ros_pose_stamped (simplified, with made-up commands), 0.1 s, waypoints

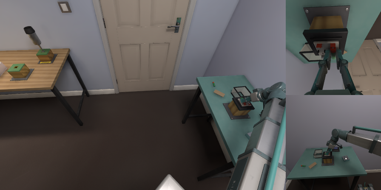R 835 142 132, 28 33 -90, -77 64 0, 12. Base. Camera 7 225 834, 43 45 -78, 72 -69 0
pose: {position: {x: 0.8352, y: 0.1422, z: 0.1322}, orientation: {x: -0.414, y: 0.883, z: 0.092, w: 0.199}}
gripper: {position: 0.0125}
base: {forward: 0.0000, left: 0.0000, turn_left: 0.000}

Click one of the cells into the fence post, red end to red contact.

pose: {position: {x: 0.8352, y: 0.1422, z: 0.1302}, orientation: {x: -0.412, y: 0.885, z: 0.091, w: 0.195}}
gripper: {position: 0.0226}
base: {forward: -0.0002, left: 0.0002, turn_left: 0.000}
